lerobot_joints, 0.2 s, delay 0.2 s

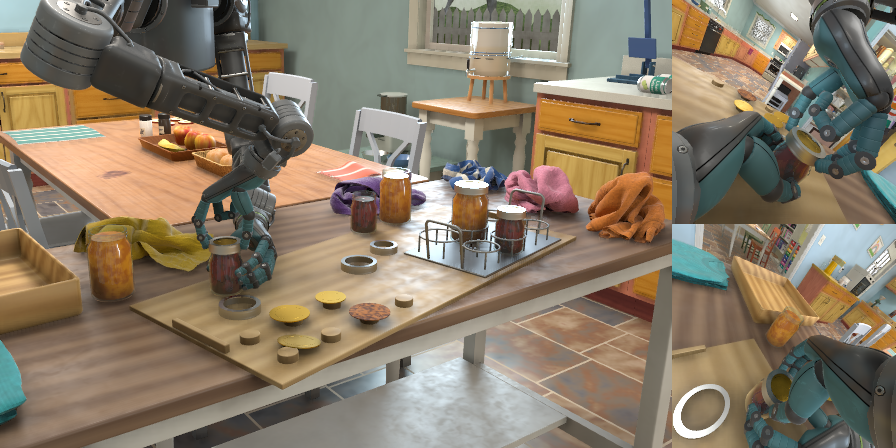R joints 60 73 -91 116 94 -96 -139, 283 -353 101, 0 0 -100, -100 -5 0, 49, tips 14 17 124, 24 80 126, 6 80 125, -10 40 61. L joints 12 -8 -68 70 36 -9 47, 284 -351 48, -32 -87 -37, -93 36 -2, 51, tips 15 -12 124, 21 -79 125, 4 -79 125, -13 -77 122. Torso joints 464. Base. Camera 747 -1437 496, -23 93 -30, 97 25 1
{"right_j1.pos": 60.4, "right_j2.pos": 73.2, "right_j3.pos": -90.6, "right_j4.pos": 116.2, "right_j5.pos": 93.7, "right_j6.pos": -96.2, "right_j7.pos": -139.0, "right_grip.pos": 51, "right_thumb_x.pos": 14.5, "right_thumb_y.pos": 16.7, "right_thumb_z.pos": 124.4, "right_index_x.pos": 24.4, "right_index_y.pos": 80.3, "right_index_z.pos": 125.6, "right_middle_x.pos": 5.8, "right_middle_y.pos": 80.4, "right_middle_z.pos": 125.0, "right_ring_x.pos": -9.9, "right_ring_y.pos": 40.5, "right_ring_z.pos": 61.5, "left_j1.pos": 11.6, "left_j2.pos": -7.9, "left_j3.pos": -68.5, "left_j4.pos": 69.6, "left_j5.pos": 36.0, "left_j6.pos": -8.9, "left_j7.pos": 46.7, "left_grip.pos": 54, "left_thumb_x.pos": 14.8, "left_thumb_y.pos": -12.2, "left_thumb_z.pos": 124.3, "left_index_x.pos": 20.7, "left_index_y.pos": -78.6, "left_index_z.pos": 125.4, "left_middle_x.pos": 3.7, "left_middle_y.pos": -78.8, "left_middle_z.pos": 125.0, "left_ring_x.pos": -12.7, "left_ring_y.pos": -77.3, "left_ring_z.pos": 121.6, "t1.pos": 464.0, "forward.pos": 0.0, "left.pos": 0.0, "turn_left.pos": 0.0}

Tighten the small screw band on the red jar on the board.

{"right_j1.pos": 55.0, "right_j2.pos": 83.4, "right_j3.pos": -86.4, "right_j4.pos": 113.9, "right_j5.pos": 110.3, "right_j6.pos": -75.5, "right_j7.pos": -114.9, "right_grip.pos": 37, "right_thumb_x.pos": 16.6, "right_thumb_y.pos": 23.0, "right_thumb_z.pos": 123.4, "right_index_x.pos": 23.1, "right_index_y.pos": 75.4, "right_index_z.pos": 125.0, "right_middle_x.pos": 6.2, "right_middle_y.pos": 77.5, "right_middle_z.pos": 124.6, "right_ring_x.pos": -9.9, "right_ring_y.pos": 41.6, "right_ring_z.pos": 57.1, "left_j1.pos": 11.5, "left_j2.pos": -7.9, "left_j3.pos": -68.4, "left_j4.pos": 69.7, "left_j5.pos": 36.0, "left_j6.pos": -8.9, "left_j7.pos": 46.7, "left_grip.pos": 38, "left_thumb_x.pos": 16.3, "left_thumb_y.pos": -47.2, "left_thumb_z.pos": 116.4, "left_index_x.pos": 20.3, "left_index_y.pos": -61.6, "left_index_z.pos": 122.4, "left_middle_x.pos": 4.3, "left_middle_y.pos": -67.4, "left_middle_z.pos": 122.6, "left_ring_x.pos": -13.2, "left_ring_y.pos": -72.7, "left_ring_z.pos": 121.4, "t1.pos": 464.0, "forward.pos": 0.0, "left.pos": 0.0, "turn_left.pos": 0.0}
